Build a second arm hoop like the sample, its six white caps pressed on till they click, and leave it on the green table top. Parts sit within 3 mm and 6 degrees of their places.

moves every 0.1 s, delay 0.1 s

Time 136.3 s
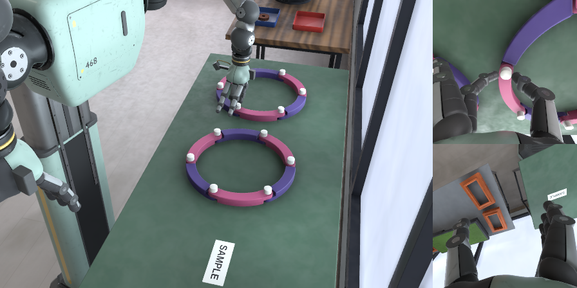C538 R434623357500600500553500585126t500425645i523574647m500574647r477574647e369542395 L521720587497600494547507588017t500519645i523402633m500484647r477397629e483602633

Lt500497498i500496497m500507497r500501501
L499500500t500493497i500499499m500513494r500505504
Lt500489495i500503502m500518491r500506505
Li500507505m500517493r500506505
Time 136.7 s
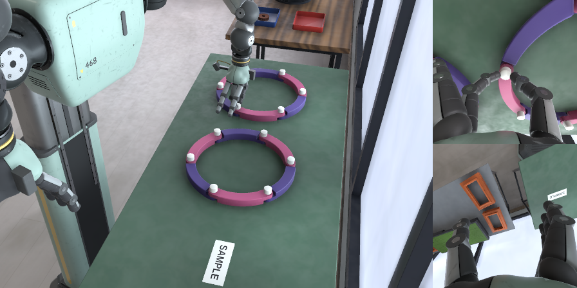C538 R434623357500600500553500585126t500425645i523574647m500574647r477574647e369542395 L520720587497600494547507588015t500518645i523401632m500486646r477400631e483602633

Lt500489496i500506505r500506505
Lt500491497i500507505m500513495r500506505
Lt500496499i500507504m500506498r500507505
Li500501501r500503502
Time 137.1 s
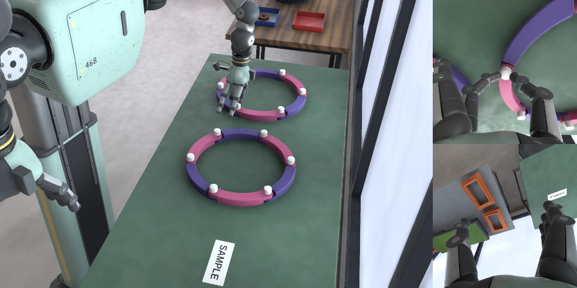C538 R434623357500600500553500585126t500425645i523574647m500574647r477574647e369542395 L520720587497600494547507588014t500518644i523408638m500486646r477406636e483602633

L498502500i500500499m500507498r500498498
L498504499i500496497r500497498
L498507500t500494498i500497498m500508497
L498510500t500493498m500509497r500499499
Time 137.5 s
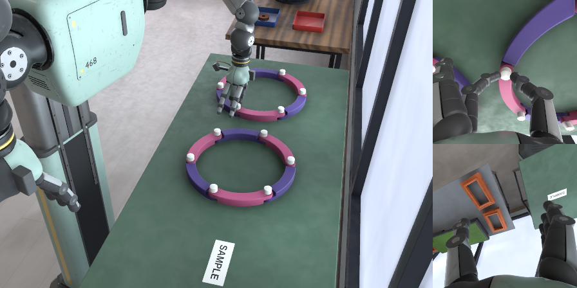C538 R434623357500600500553500585126t500425645i523574647m500574647r477574647e369542395 L520720586497600494547507588016t500519645i523409638m500485646r477406636e484602633

L499509500t500492497i500499499m500511496r500499499
L500506500t500491497i500500499m500513495
Lm500515495r500501500
Lt500492498i500501501m500517494r500502501
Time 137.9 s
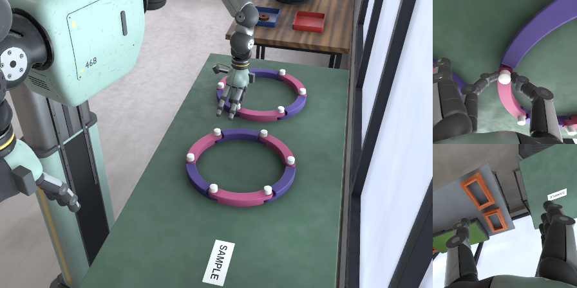C538 R434623357500600500553500585126t500425645i523574647m500574647r477574647e369542395 L520723587497600495547506588015t500517644i523407636m500484646r477405636e485603633

Lt500491498m500518493r500503502
Lt500490497i500503502m500519492
L499504499i500503502m500520491r500502502
L499505499t500489496m500522491
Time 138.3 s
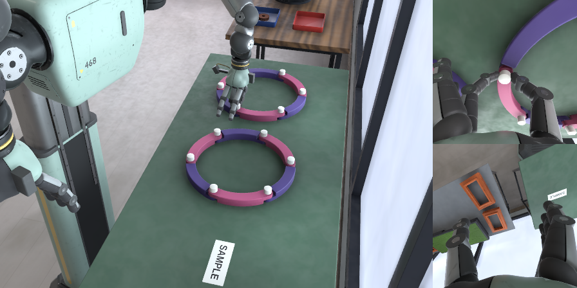C538 R434623357500600500553500585126t500425645i523574647m500574647r477574647e370542395 L520723587497600495547506588015t500517644i523409638m500485646r477408637e485603633

L499506499t500488496i500502501m500523490r500502501
L499507499
L499508499t500486495i500502501m500524489
Lt500485494i500502501m500526488r500502501
hold
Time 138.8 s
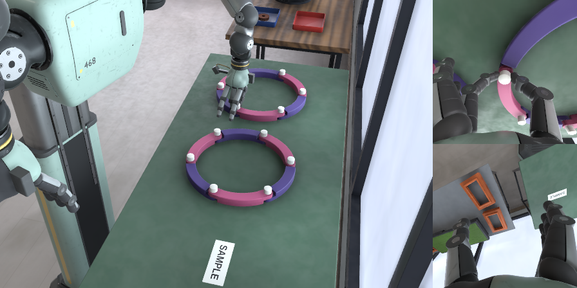C538 R434623357500600500553500585126t500425645i523574647m500574647r477574647e370542395 L520723587497600495547506588014t500517643i523411639m500485646r477411639e486603633

Lt500484494i500502502m500528487r500503502
Lt500483494i500502502m500529486r500503502
Lt500487495i500502501m500523490r500502501
L500504500t500496499i500501500m500508498r500499500
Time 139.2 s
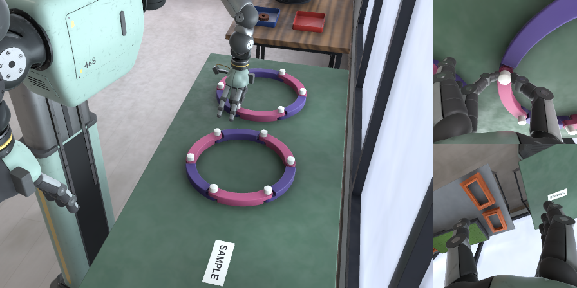C538 R434623357500600500553500585126t500425645i523574647m500574647r477574647e370542395 L520723586497600495547506588013t500516643i523413641m500485646r477414641e486603633

L500499501t500501500i500499499m500499500r500498499
L499496501t500502500
L499493500m500500499
L499493500t500501500m500500499
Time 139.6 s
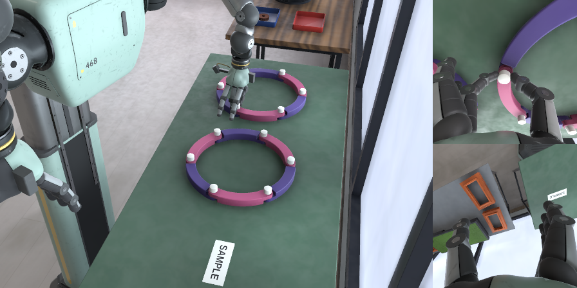C538 R435623357500600500553500585126t500425645i523574647m500574647r477574647e369542395 L520722587496600494547507588018t500518643i523413640m500482647r477412640e484602633

L499494500t500503500m500498500
L499494500t500504500m500497500
L500492500t500504500m500497500
L500489500t500503501i500495497m500497500r500495497
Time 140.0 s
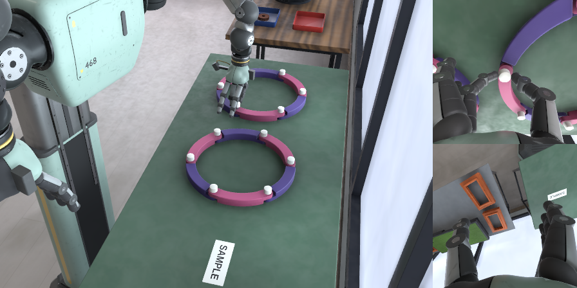C538 R434623357500600500553500585126t500425645i523574647m500574647r477574647e369542395 L520719587497600494547507588024t500521643i523413640m500480646r477412640e483602633

L499487500i500490493m500497500r500491493
L498486501t500502501i500488492r500489492
L499487501i500490492r500491493
L499491500t500501501i500493495r500493495
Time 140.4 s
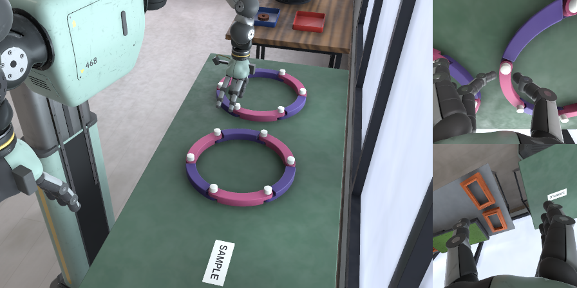C538 R434623357500600500553500585126t500425645i523574647m500574647r477574647e369542395 L520713587497600494547507588028t500523644i523401632m500477646r477402633e480600634

hold
Li500496496r500498498
Lr500499499
hold
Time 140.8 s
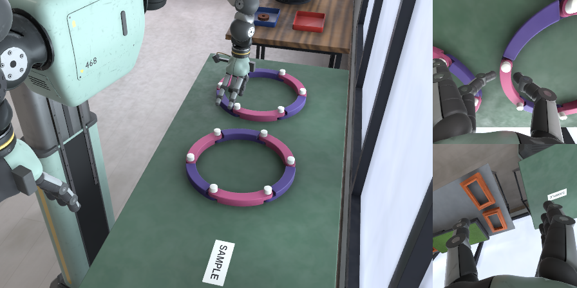C538 R434623357500600500553500585126t500425645i523574647m500574647r477574647e369542395 L520712587497600494547507588030t500524645i523400632m500477646r477398629e479600634

Li500496496
L499502500t500496500i500497497m500503500
L499506500t500495500m500505500
L499507500t500495500e502504500
Lt500495500m500505500
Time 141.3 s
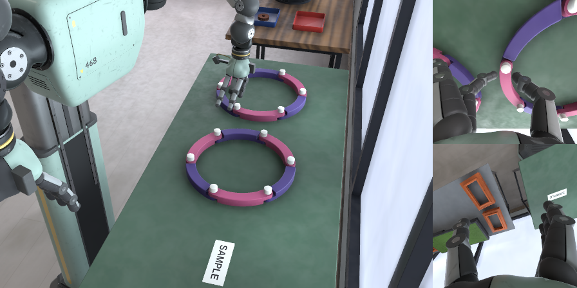C538 R434623357500600500553500585126t500425645i523574647m500574647r477574647e369542395 L520715587496600494547507588022t500521645i523401632m500481646r477397629e480601634

Lt500495500m500505500
Lt500495500m500505500
Lt500495500m500505500
L499500500t500495500m500505500
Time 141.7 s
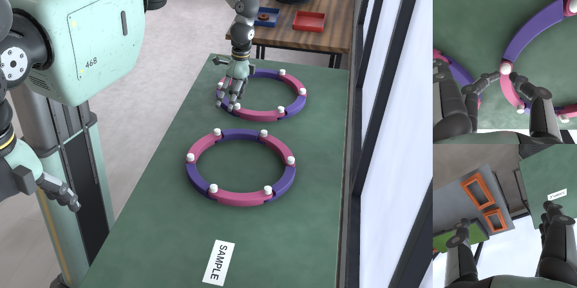C538 R434623357500600500553500585126t500425645i523574647m500574647r477574647e369542395 L520715587497600494547507588012t500516645i523401632m500486647r477397629e480601634

Lt500495500m500505500
Lt500495500m500505500
Lt500495500m500505500
Lt500495500m500505500
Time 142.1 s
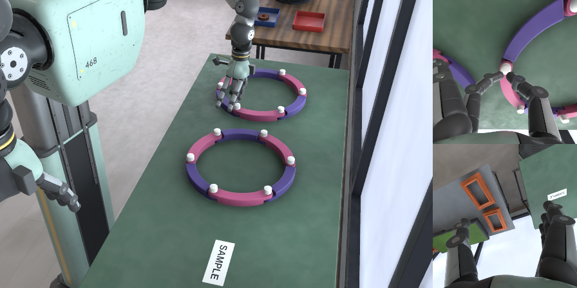C538 R434623357500600500553500585126t500425645i523574647m500574647r477574647e369542395 L520715587497600494547507588001t500510645i523401632m500491647r477397629e480601634

L499501500t500499500m500502500
L499503500t500492497i500498498m500512495r500502502
L499506499t500483491i500501500m500525485r500506505
L499510499t500475485i500503503m500536474
